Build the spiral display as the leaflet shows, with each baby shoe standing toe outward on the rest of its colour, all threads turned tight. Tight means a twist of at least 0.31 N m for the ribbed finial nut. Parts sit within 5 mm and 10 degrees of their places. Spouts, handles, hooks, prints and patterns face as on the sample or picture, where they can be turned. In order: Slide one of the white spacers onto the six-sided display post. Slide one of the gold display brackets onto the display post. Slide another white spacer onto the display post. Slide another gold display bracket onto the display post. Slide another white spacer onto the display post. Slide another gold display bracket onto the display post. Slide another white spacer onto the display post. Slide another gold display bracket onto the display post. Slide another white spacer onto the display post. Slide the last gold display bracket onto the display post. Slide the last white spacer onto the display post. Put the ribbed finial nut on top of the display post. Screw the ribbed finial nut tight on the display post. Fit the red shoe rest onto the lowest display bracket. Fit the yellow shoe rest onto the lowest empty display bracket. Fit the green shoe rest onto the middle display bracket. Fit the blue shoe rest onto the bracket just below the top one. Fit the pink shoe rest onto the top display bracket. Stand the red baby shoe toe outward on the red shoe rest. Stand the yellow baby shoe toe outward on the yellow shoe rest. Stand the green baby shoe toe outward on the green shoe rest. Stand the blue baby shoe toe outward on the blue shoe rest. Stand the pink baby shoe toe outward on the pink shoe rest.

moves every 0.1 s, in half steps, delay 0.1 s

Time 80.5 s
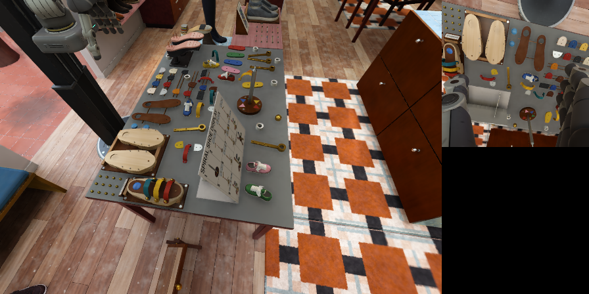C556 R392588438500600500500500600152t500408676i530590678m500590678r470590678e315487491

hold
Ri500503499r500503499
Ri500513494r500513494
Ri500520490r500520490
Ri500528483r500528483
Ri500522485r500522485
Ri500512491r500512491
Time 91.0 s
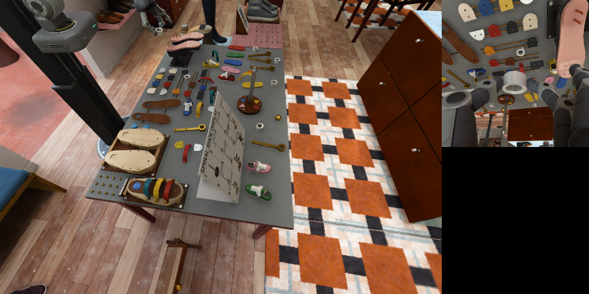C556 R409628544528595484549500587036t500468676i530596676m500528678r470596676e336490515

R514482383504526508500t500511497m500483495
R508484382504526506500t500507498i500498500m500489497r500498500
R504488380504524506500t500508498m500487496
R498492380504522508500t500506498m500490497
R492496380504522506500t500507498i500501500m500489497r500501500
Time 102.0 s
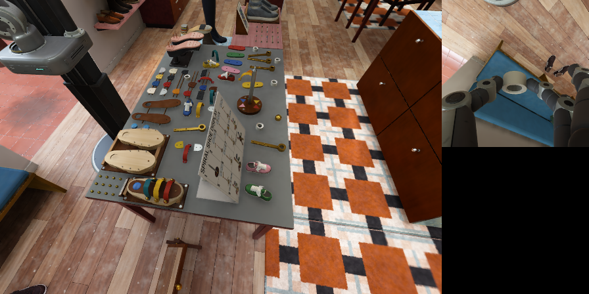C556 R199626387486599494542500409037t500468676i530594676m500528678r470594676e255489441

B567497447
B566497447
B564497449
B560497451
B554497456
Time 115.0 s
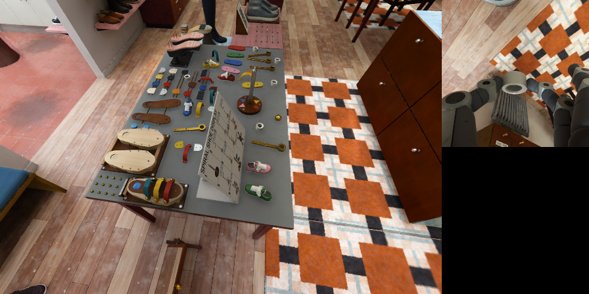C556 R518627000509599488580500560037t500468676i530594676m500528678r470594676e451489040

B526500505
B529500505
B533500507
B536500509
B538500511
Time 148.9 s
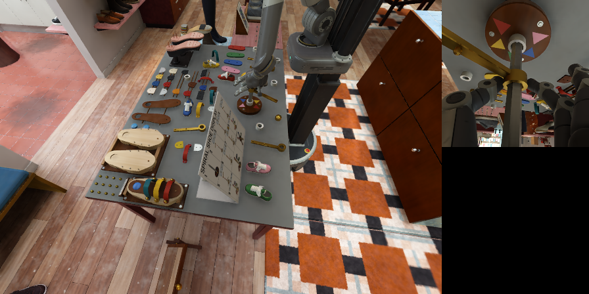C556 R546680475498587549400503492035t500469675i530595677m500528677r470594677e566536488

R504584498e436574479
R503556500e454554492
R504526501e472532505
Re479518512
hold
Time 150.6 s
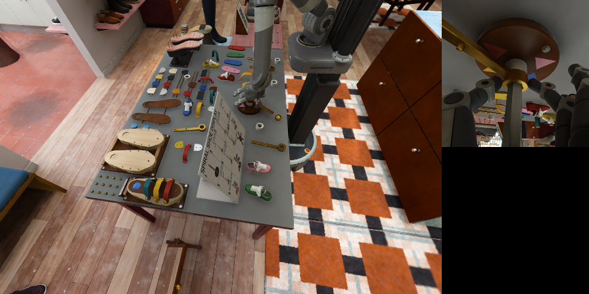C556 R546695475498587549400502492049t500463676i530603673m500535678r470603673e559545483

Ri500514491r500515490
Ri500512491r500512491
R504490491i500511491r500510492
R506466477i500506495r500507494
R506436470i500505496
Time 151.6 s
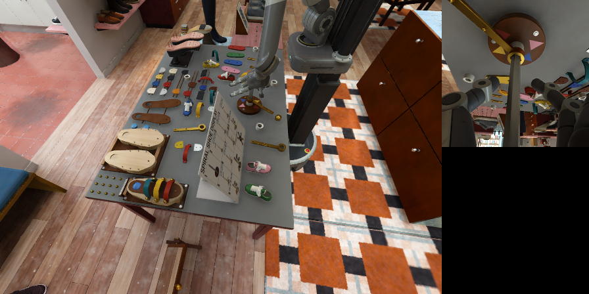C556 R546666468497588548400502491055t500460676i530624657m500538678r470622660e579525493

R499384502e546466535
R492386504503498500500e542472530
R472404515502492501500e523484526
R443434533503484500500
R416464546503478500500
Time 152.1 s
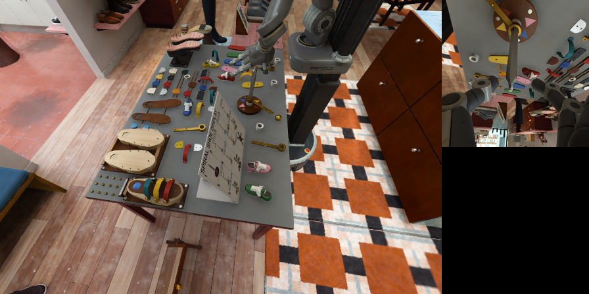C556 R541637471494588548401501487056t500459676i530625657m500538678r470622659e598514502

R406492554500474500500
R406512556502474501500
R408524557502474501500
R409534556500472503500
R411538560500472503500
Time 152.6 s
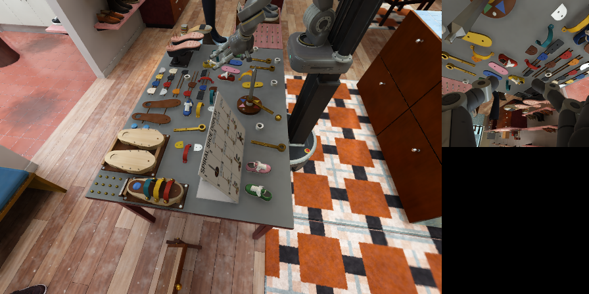C556 R515637486484587546407502463056t500459676i530625657m500538678r470622659e591516507

R415542562500474503500
R416546560499474502500
R418550560499474502500e409552536
R420552561499474504500e406558539
R422554562499474504500
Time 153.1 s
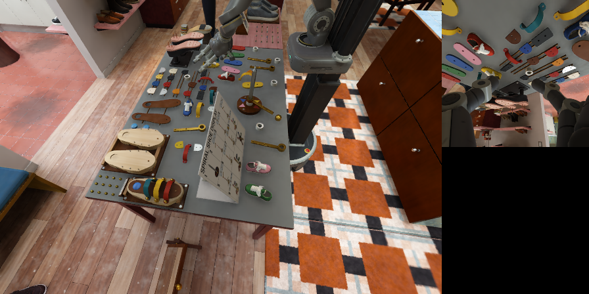C556 R490649502473587540419502442056t500459676i530625657m500538678r470622659e578522514

R423556563499474502500
R425560565499476502500
R427562566498476503500
R429564565499474504500
R432566565499476504500
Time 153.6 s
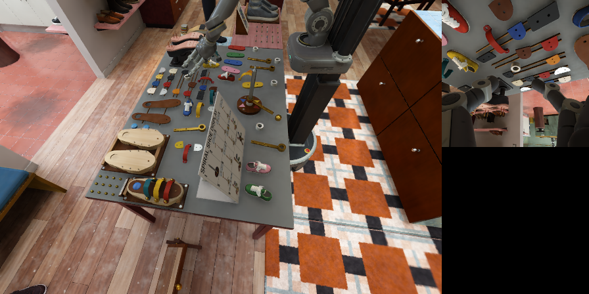C556 R468665520464587533434501425056t500459676i530625657m500538678r470622659e564534524

R433570563499476502500
R435572564499476502500
R438574567500478503500e427616566
R441576563500478503500
R451570556498480503500
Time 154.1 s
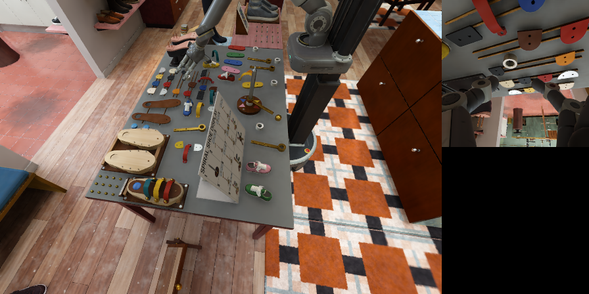C556 R447685540458588523454501411056t500459676i530625657m500538678r470622659e551552538

R462558544498484503500
R479536527500490503500
R494518508500494503500
hold
R505500496500500503500
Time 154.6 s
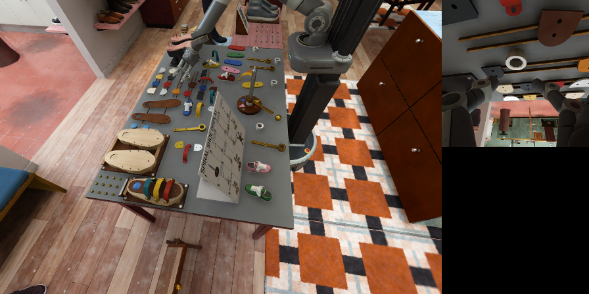C556 R440694547455588519462500408056t500459676i530625657m500538678r470622659e548561544

hold
hold
hold
R507526497
R507550497502500504500
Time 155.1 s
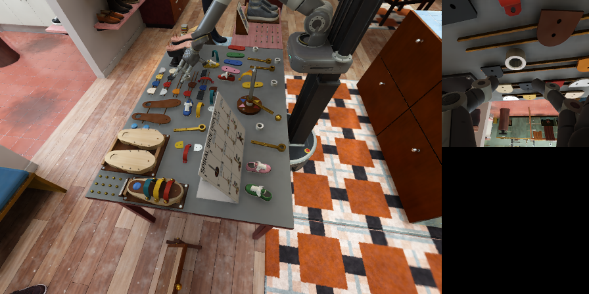C556 R440694547455587519462500408056t500459676i530625657m500538678r470622659e547562543

R505556496
R505544493t500504500m500496500r500503498e468582504
R508534496t500512500m500488500
R507522500m500488500
R507512497t500511500m500490500
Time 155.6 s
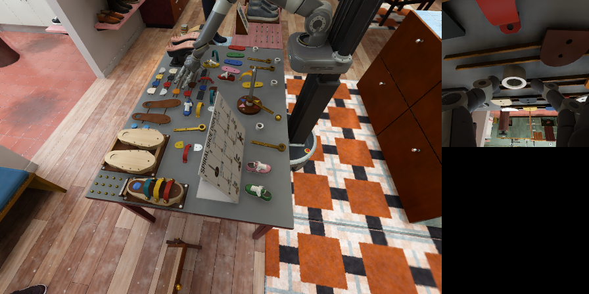C556 R440707546454587519462500408043t500465676i530625657m500532678r470624658e543570541

Rt500502499i500499501m500495498r500499501
Rt500506498i500495504m500487496r500493506
Rt500511496i500493506m500479492
Rt500512496i500493506m500480493r500492506
Rt500514496i500492506m500479493r500492506
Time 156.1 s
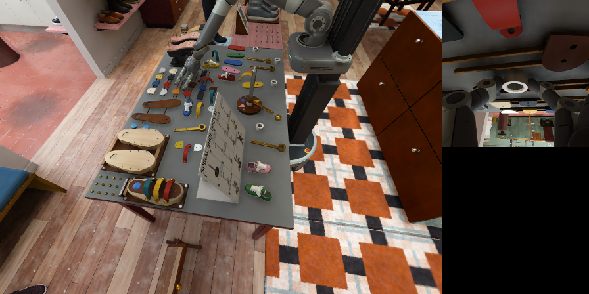C556 R440707546454587519462500407037t500468675i530619662m500528677r470618663e543570540

R508486496i500492506m500480494r500492506
R510462493i500492506r500492505
R524442480500506503500i500492505r500492505
R544432458500510503500i500492505r500492505
R559430437502512501500r500492505
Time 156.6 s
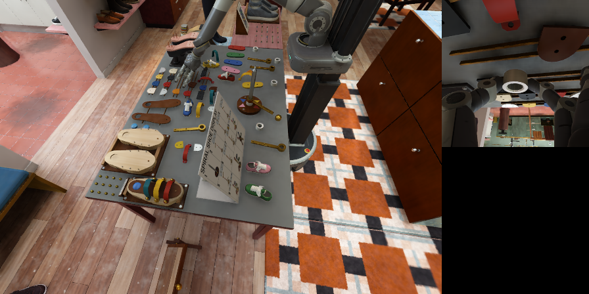C556 R444698544454587520460500408036t500469675i530608670m500529678r470607670e547559537

R567432430500514500500i500494503r500492504
R570434432500516500500
R571436435502516501500i500495502r500496502
R573436434502514501500i500495502r500496501
R576438434500514500500i500495502r500497501e517478480
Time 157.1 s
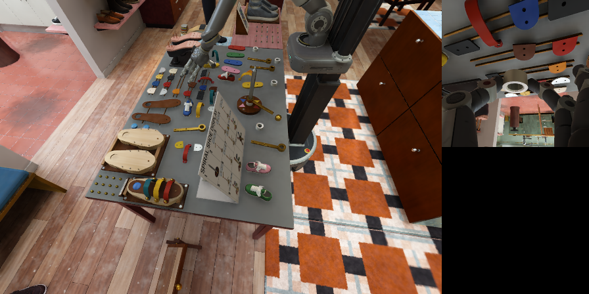C556 R463677524457586526448500415036t500469675i530598675m500529678r470596676e560538524

R577438437500516500500
R577440437500516500500
R579440436501514498500
R583442438501514498500
R584444440498516499500
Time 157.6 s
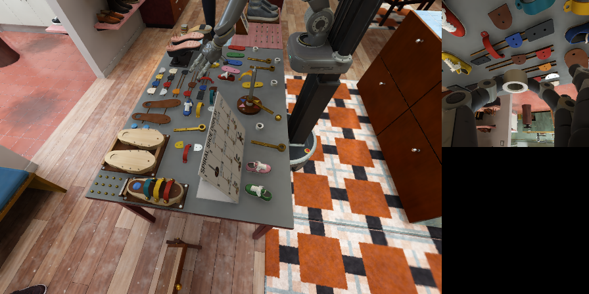C556 R482661509460586531438499422036t500469675i530595676m500529678r470595676e576524515

R586444441498516499500
R588446442501516498500
R590450441501516498500
R593452441500516497500
R595454445500516497500
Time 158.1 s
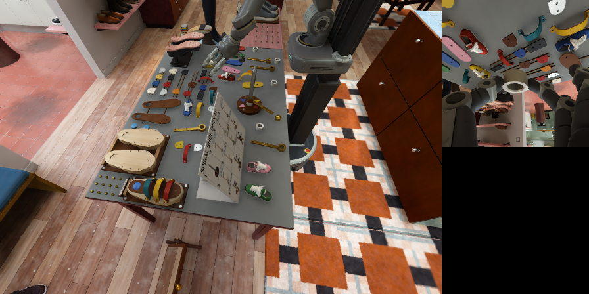C556 R508645492465586537426499433036t500469675i530595676m500529678r470595676e595514509

R597458446501516498500
R600464445500516500500
R604470446498516499500
R607476448500516497500
R598486454500516497500
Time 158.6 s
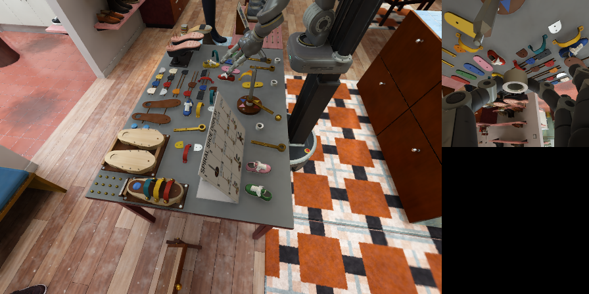C556 R532636480470586541418498443036t500469675i530595676m500529678r470595676e612510505

R579496465500514497500
R552500475500508497500
R525502488
R509502494
hold
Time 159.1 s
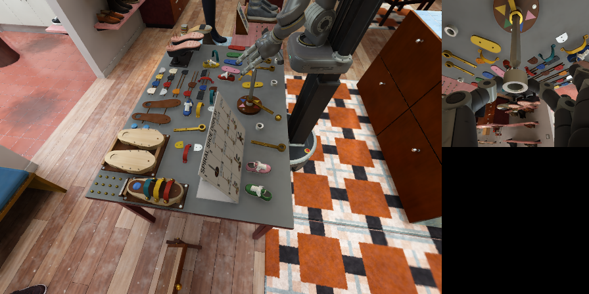C556 R547635474474586543414499450036t500469675i530595676m500529678r470595676e615509504

hold
hold
hold
R505500496
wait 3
R503510500500500497500
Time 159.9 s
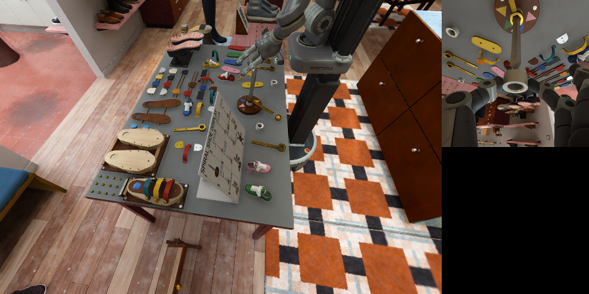C556 R547635474474586543414499450036t500469675i530595676m500529678r470595676e615510504

R500520503
R500528503
R503532500e423518495
R504536498
R504542498498500499500
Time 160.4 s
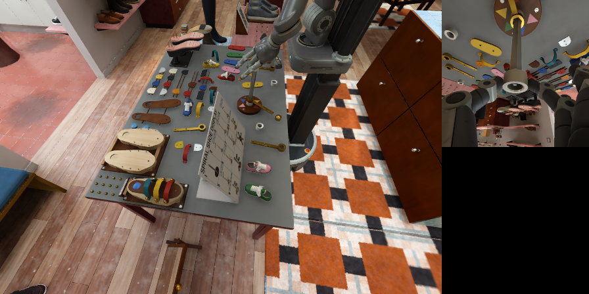C556 R546644475476587543413501450036t500469675i530595676m500529678r470595676e607511503

R505558496
R505572496
R504580498
R504580498
R506578499
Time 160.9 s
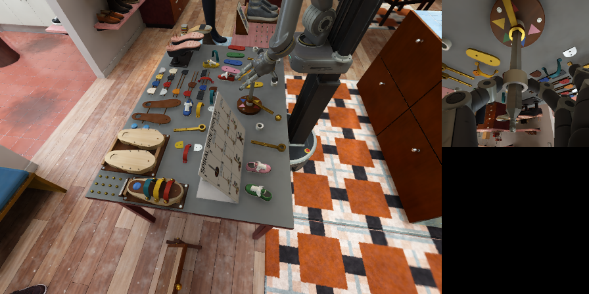C556 R546662475476587543413501450036t500469675i530595676m500529678r470595676e588519496

R506578499
R504578498
R504578498e417564478
R504578498e422568479
R503574500e431566480
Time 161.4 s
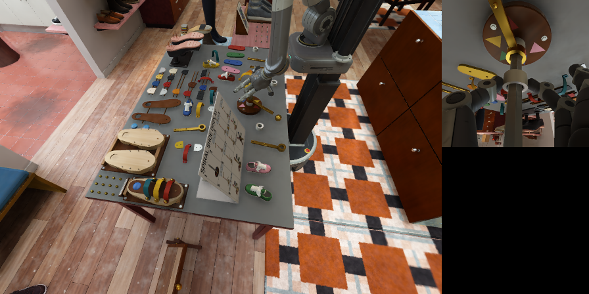C556 R546683475476587543413501450036t500469675i530595676m500529678r470595676e570533486

R504550498
R506524499
R506508499
hold
hold
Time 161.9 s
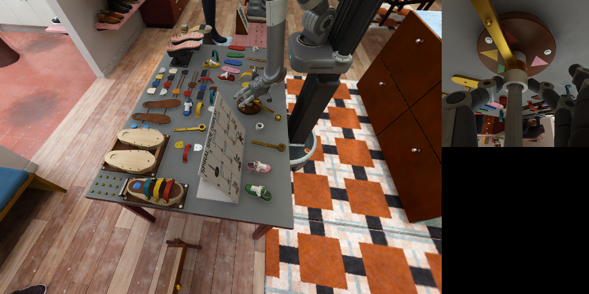C556 R546690475476587543414501450036t500469675i530595676m500529678r470595676e566538483

Rt500507498m500489497
Rt500501500m500499500
Rt500498500m500501500
Rt500497500m500502500
Rt500496500m500503500
Rt500494500i500508496m500506500r500509496
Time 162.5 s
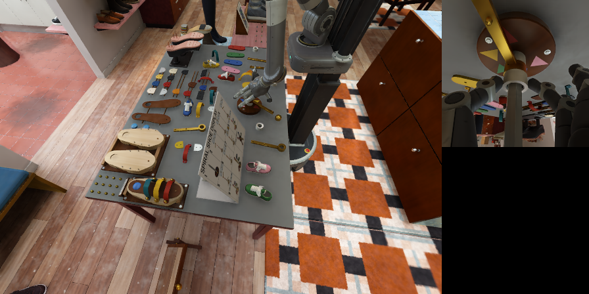C556 R546690475476587543414501450044t500465676i530595676m500532678r470595676e566538483

Ri500516491r500519490
Ri500517490r500520488
Ri500516490r500516489
Ri500512491r500513490
R507490493i500510492r500509493
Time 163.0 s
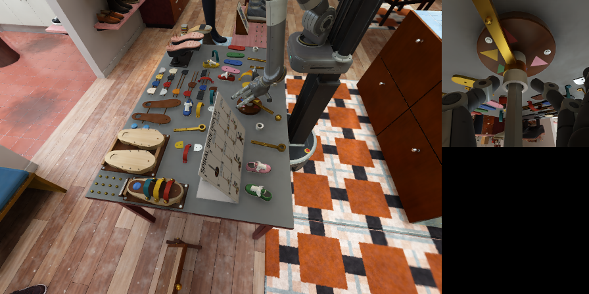C556 R546690474476587543414501450052t500461676i530618662m500537678r470620661e566538483

R515470482i500507494r500506495
R520454461500498500500i500505496
R522452435502494501500
R523464411502490501500t500498500m500502500
R524482397500486500500
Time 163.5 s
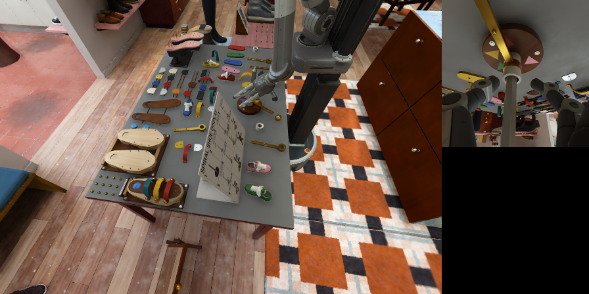C556 R550679461473587542416500446053t500461676i530624657m500537678r470624657e574533480

R525496392500482500500
R529504393500480500500e484540457
R536508393500482500500e485542455
R539512396500482500500e490542451
R545516397500480500500e494542449
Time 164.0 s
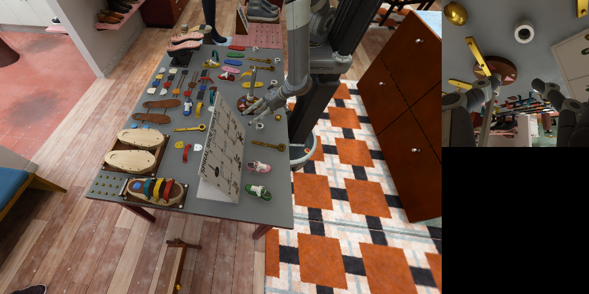C556 R558679431467587537427501432056t500459675i530624657m500539678r470624657e576541464

R550520401499480502500e499544450
R554524406499482502500
R557528408499482502500
R559532412498482499500
R563538417498482499500
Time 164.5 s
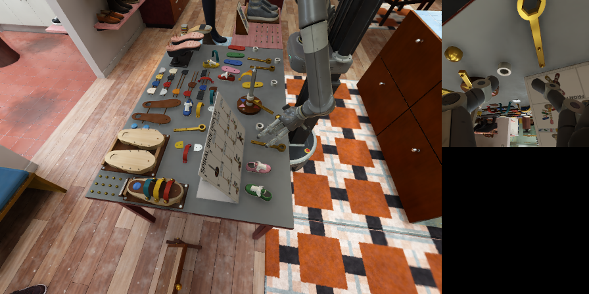C556 R575687402460587530441501419056t500459675i530624657m500539678r470624657e584553446

R558542428499484502500
R547540447499488502500
R530528468498492499500
R511514488
hold
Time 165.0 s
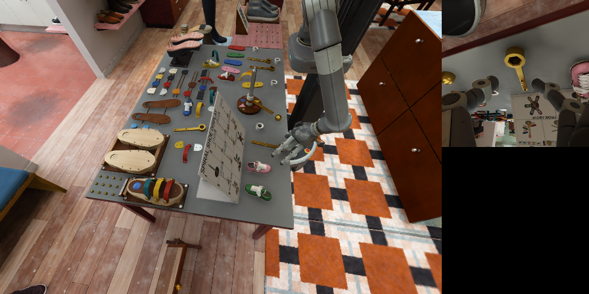C556 R583694392458587527448501415056t500459675i530624657m500539678r470624657e591563435

hold
R503500500
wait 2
R502502501
hold
R500502500
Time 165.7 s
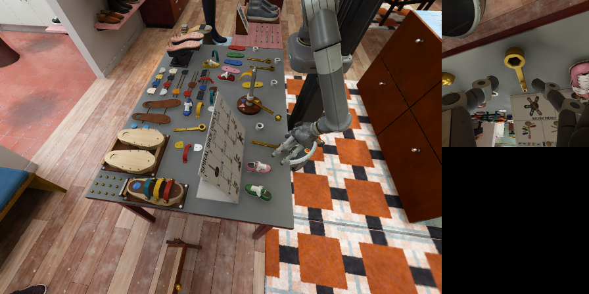C556 R583694392458587526448500415056t500459675i530624657m500539678r470624657e591563436

hold
hold
R507528500499500502500
R509552501e470536498
R507556500
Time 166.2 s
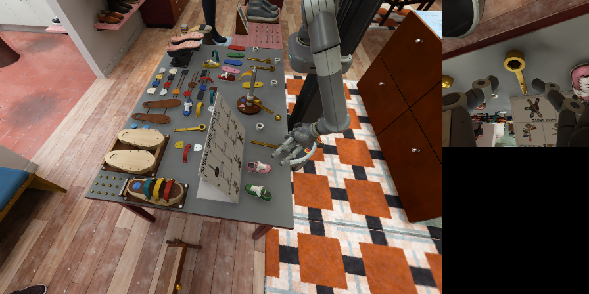C556 R583699393457587526448500415056t500459675i530624657m500539678r470624657e590567434

R503546500t500504500m500496500
R502536501t500511500m500488500
R503526500500498500500t500511500m500488500
Rt500511500m500489500
R503504500t500504499i500499501m500492498r500499501
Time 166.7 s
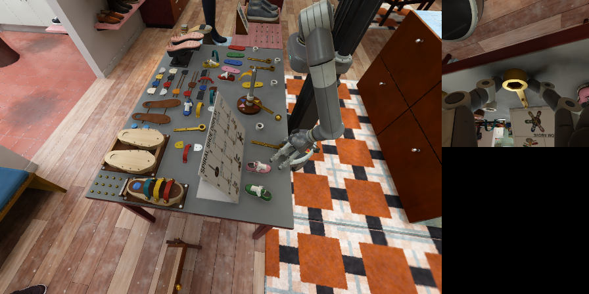C556 R583707393457587526448500414039t500468676i530624657m500530679r470624657e590573431

Rt500515495i500495505m500475490r500494505
Rt500525490i500493506m500459480r500493506
Rt500528489i500493506m500457479r500492506
Rt500530488i500492506m500456478r500492506
R502488501500502500500i500492506m500456479r500492506
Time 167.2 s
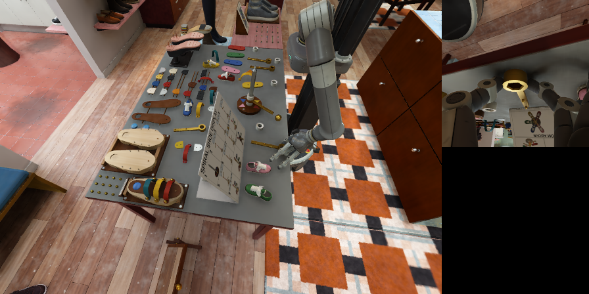C556 R583707393457587526448500414035t500469675i530615665m500528677r470614665e590573431

R500462503500504500500i500492506r500492505
R490434510500512500500i500492505r500492505
R474418526500528500500i500492505r500492505
R462414537500540500500r500492505e443444563
R459418544502548501500i500494503r500492505e441450566
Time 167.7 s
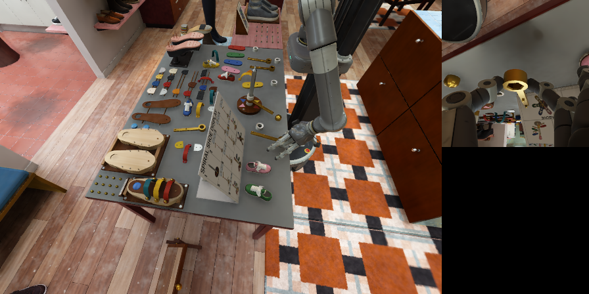C556 R578689398463587533433499426035t500469675i530605672m500528677r470603672e586560440

R458424549502550501500
R457428550503552500500i500496502r500496502
R458430553501552498500i500495502
R459432554500554500500
R461434556502554501500
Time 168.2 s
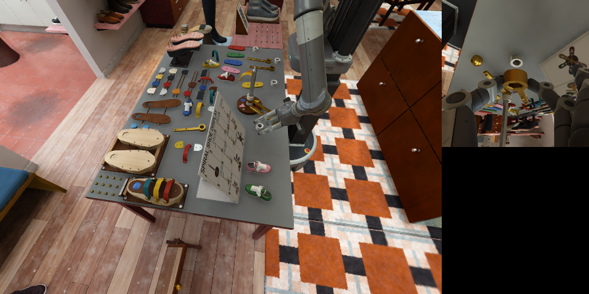C556 R565667414486587547404499472035t500469675i530597675m500528677r470597676e578546456

R463436559503554500500i500497501r500499500
R465440561503556500500
R465444563502556501500e465482571
R467446565500556500500r500499500
R468448566501558498500
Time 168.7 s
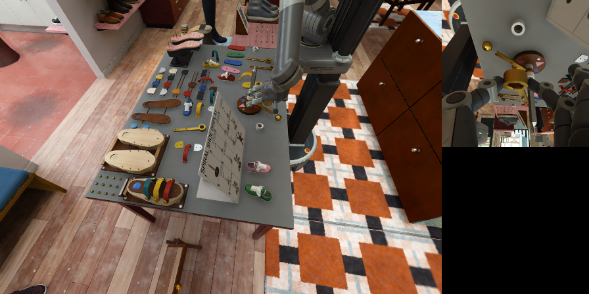C556 R555650432512587547403500526035t500469675i530594676m500528677r470595676e575535475

R472450568503558500500
R475454570502556501500
R478458573500556500500
R480462577501558498500
R480466577501558498500
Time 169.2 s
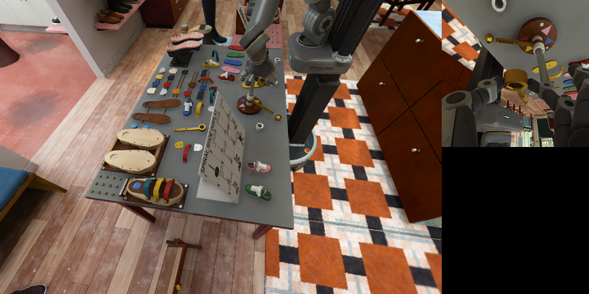C556 R549639450534587535428500570035t500469675i530594676m500528677r470595676e580524494

R485470577500558500500
R488476580500560500500
R491484582501560498500
R494492574501552498500
R497498559500540500500
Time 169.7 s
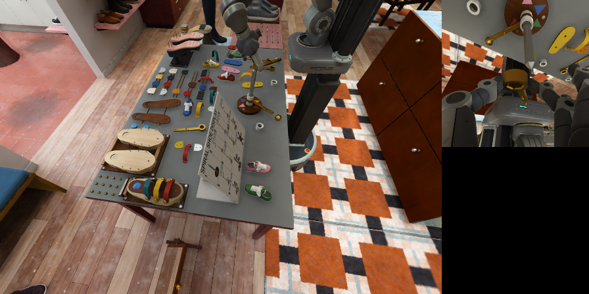C556 R545633473548587509481500598035t500469675i530594676m500528677r470595676e589517508

R501500537502526501500e460518526
R502500514e449522513
hold
hold
hold
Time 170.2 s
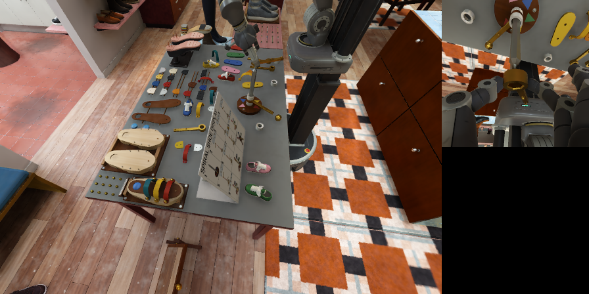C556 R545633476549587506488500599035t500469675i530594676m500528677r470595676e591516511

hold
R505500496502500487500
R508502496505498479500
R504512498503498485500
R504520498
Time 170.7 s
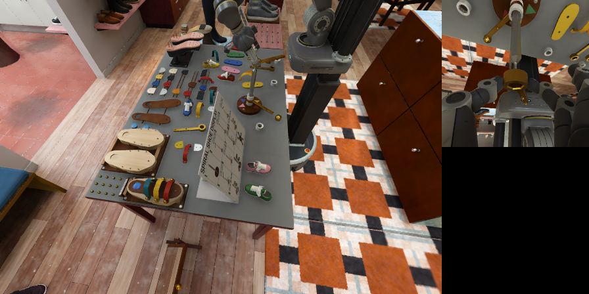C556 R545634476557582508488499599035t500469675i530594676m500528677r470595676e584519510

R506526499
R506532499
R504536498
R504542498
R503560500
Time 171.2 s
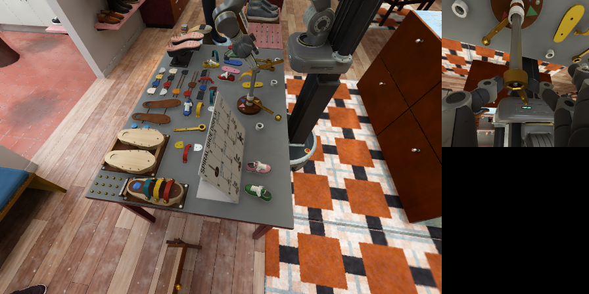C556 R545645475558581508488499599035t500470675i530594676m500528677r470595676e578523509

R504580501
R506588499
R506590499
R507588500e418574498
R506588499e422576499
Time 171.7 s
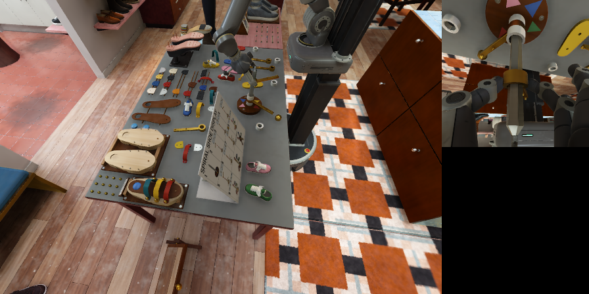C556 R545669475558581508487499599035t500470675i530594676m500528677r470595676e564534508

R507588500e425580496
R507584500
R507558500
R507528500
hold
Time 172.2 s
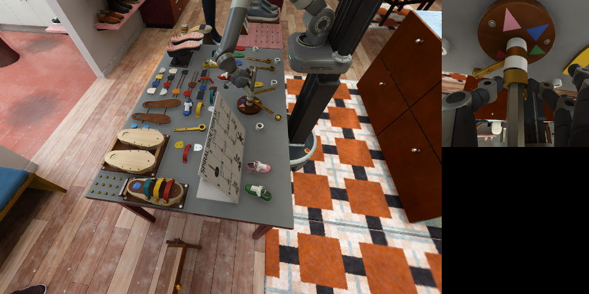C556 R545684475558581508487499599035t500470675i530594676m500528677r470595676e554544506

hold
R504500501
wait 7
Rt500527490m500458481
Rt500514496m500478493
Rt500499500m500499500
Rt500498500m500501500
R504502501t500498500m500502500
R504502501t500497500m500503500
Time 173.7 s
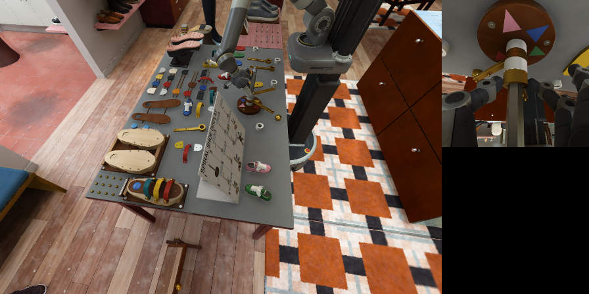C556 R546684476558581508488499599040t500467675i530594676m500530678r470595676e554544506

Rt500494500i500510495m500507500r500510495
Rt500493500i500517491r500517491
Rt500496500i500517491r500517490
Ri500516490r500516489
Rt500500501i500514490r500513490
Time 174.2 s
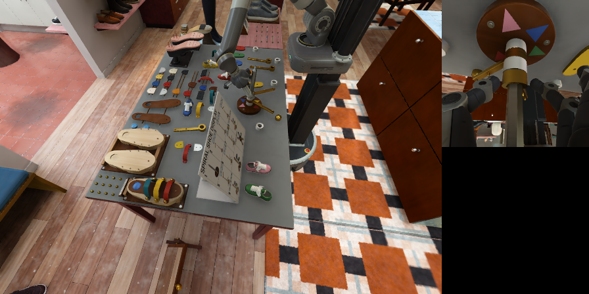C556 R546684476558581508488499599052t500461675i530611668m500537678r470611667e554544506

R494486498i500511491r500510493
R481464496r500506495
R475434494r500503497
R477406494t500499500i500503497m500501500
R485390497t500498500i500503497m500502500r500505496
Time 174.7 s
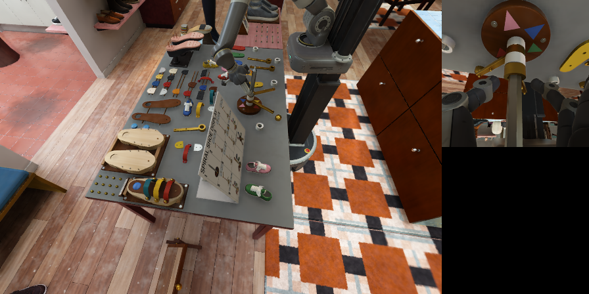C556 R540670475557582508488499599053t500461676i530620661m500537678r470620661e560537507

R497384500r500505496e522476513
R502382504e523480516
R502386511i500503497r500503497e518484513
R496410541500500500500i500503497e506494519
R488446580500502500500i500506494
